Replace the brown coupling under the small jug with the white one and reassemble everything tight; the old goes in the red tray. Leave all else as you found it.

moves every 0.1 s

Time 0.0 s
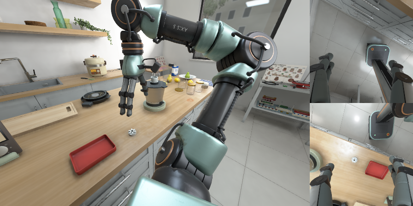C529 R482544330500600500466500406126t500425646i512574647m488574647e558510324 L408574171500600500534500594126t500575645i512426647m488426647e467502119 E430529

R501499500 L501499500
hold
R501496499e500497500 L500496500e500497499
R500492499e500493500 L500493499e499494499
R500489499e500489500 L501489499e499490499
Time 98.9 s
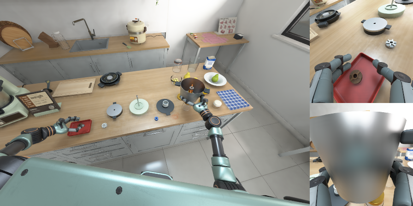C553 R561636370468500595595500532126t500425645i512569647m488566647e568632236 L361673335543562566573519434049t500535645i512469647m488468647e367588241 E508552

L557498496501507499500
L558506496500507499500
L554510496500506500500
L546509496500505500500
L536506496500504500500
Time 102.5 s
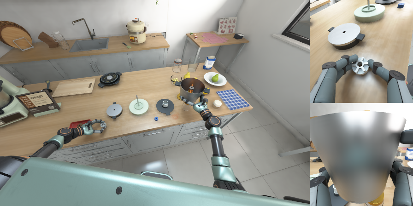C553 R561636370468500595595500532126t500425645i512569647m488566647e568632236 L398685336552561560564519425026t500522645i512485645m488474647e377604236 E508552

L501490498
hold
hold
hold
hold
L515489508500499500500
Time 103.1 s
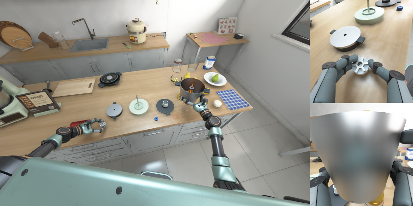C553 R561636370468500595595500532126t500425645i512569647m488566647e568632236 L398682337551561560564519425026t500523645i512485645m488474647e376602235 E508552

L530480518500498500500
L538474524500497500500
L541472526500497500500
L542472526500497500500
L542472526500496500500
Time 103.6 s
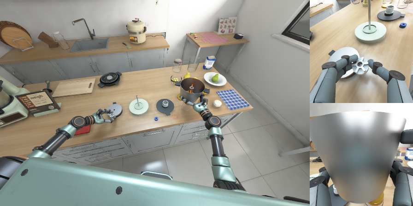C553 R561636370468500595595500532126t500425645i512569647m488566647e568632236 L419669351549561562567519429026t500523645i512485645m488474647e379607238 E508552

L540473525500496500500
L541472526500497500500
L540473526500497500500
L541473526500497500500
L542472526500497500500
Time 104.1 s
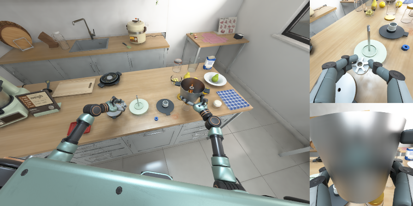C553 R561636370468500595595500532126t500425645i512569647m488566647e568632235 L441655366545561565572519433026t500523645i512485645m488474647e396620248 E508552

L541472526500497500500
L541472526501497500500
L540473525501497500500
L534479521500497501500
L526487515
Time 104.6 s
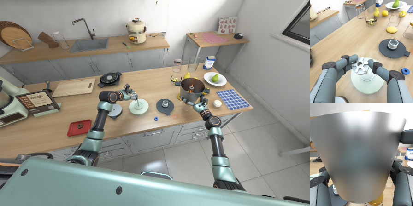C553 R561636370468500595595500532126t500425645i512569647m488566647e567632235 L460642379541562567575519437026t500523645i512485645m488474647e422628263 E508552

L515495508500499500500
L503502501
Rt500545506i500452503m500471503 L498505498
L498505498
hold
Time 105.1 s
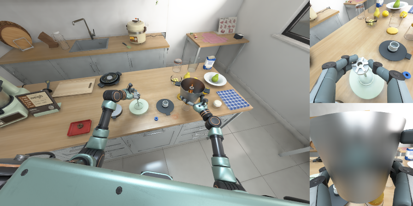C553 R561636370468500595595500532126t500425645i512569647m488566647e568632235 L463644381540562568576519437026t500523645i512485645m488474647e427629265 E508552

L500500498
hold
hold
hold
hold
hold
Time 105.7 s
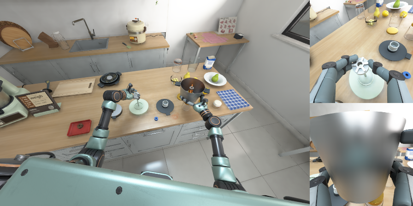C553 R561636370468500595595500532126t500425645i512569647m488566647e568632235 L463644381541562568576519437026t500523645i512485645m488474647e427629265 E508552

hold
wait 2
L499503499
L499506499
L500508499t500492498i500502499m500514496
L500507498
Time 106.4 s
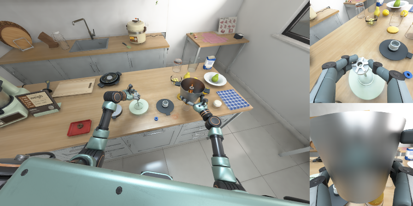C553 R561636370468500595595500532126t500425645i512569647m488566647e568632235 L463646381540562568576519437026t500523645i512485645m488474647e427629264 E508552

L500504498
hold
hold
hold
hold
L499511498
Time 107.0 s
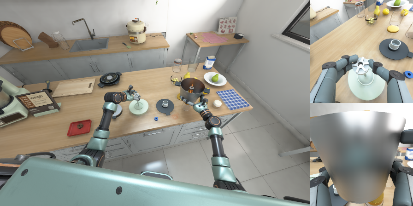C553 R561636370468500595595500532126t500425645i512569647m488566647e568632235 L463648381541561568576519437026t500523645i512485644m488475647e427629264 E508552

L499524498
L500531498
L500532499
L499534498
L499533498
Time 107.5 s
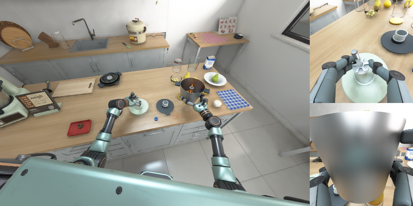C553 R561636370468500595595500532126t500425645i512569647m488566647e568632235 L462666381541562568575519437026t500523645i512485644m488475647e429630262 E508552

L500533498
L500530498
L499522498
L499514498
L500510498
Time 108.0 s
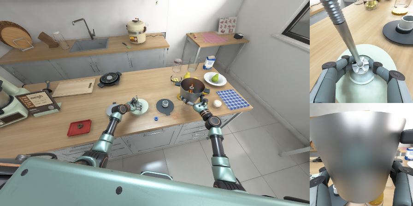C553 R561636370468500595595500532126t500425645i512569647m488566647e568632235 L462679381541562568576519437026t500523645i512485644m488475647e431630262 E508552

L500507499
L500503499
hold
Lt500489497m500514496
Lt500488496i500503499m500516495
Lt500490497m500512496
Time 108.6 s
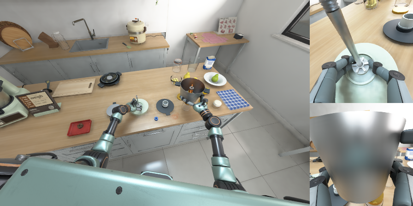C553 R561636370468500595595500532126t500425645i512569647m488566647e568632236 L463680381541561568576519437026t500523645i512485644m488475647e432630263 E508552

L499501498500499500500t500497499i500501500m500504499
L499500498500498500500t500501500i500499500m500499500
Lt500503500i500498500m500498500
Lt500504500i500496500m500497500
Lt500505500i500495500m500497500
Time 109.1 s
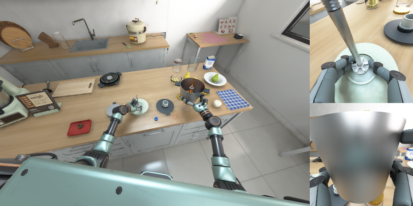C553 R561636370468500595595500532126t500425645i512569647m488566647e568632235 L462680381540561568577519439029t500524645i512483644m488473647e432630263 E508552

L500499498t500509501i500489501m500493500
L500494498t500511501i500489502m500492500
L499488497500502500500t500512501i500491502m500491500
L497482493t500512501i500494501m500493500
L495480488t500508501m500501500
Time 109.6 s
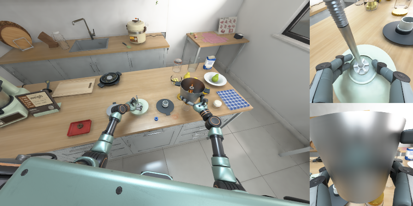C553 R561636370468500595595500532126t500425645i512569647m488566647e568632235 L462677380541561568576519437049t500535645i512471646m488465646e430630261 E508552

L493482486t500499500m500504500
Rm500472503 L492485487t500496500
L495491491t500495500
hold
hold
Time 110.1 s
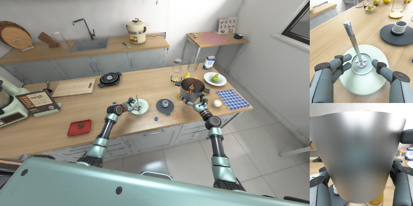C553 R561636370468500595595500532126t500425645i512569647m488566647e568632235 L459671376541561568576519437047t500533646i512469646m488469646e427631257 E508552

hold
hold
hold
L492495488t500504500i500495500m500496500
L483493478500499501500t500513500i500487500m500487500
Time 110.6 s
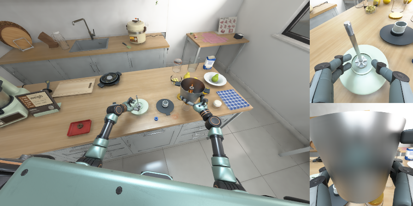C553 R561636370468500595595500532126t500425645i512569647m488566647e567632235 L458670374541561568576519437047t500533646i512469646m488468646e425631255 E508552

L471496473500496500500t500521500i500479500m500479500
L461499474500493498500t500526500i500474500m500474500
L454503479500490496500t500527500i500474500m500472500
L451506485500489496500t500524499i500472498m500473498
L451508487500488496500t500524495i500473494m500474494
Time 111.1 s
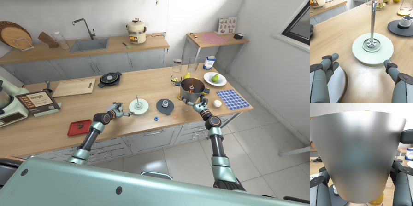C553 R561636370468500595595500532126t500425645i512569647m488566647e568632236 L438671363533560572584516448116t500567646i512435647m488433647e407627242 E508552

L451508487500488496500t500517494
L451508486500488496500t500512494i500490495m500490495
L451507486501488496500t500507496
L458505488501489496500
L466505490501491497500t500500499
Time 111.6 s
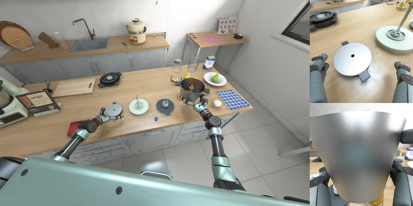C553 R561636370468500595595500532126t500425645i512569647m488566647e568632236 L412675357522558578594508468126t500586639i512416641m488416641e390617236 E508552

L481503494
L493500497500498500500t500499501
hold
hold
L501499498
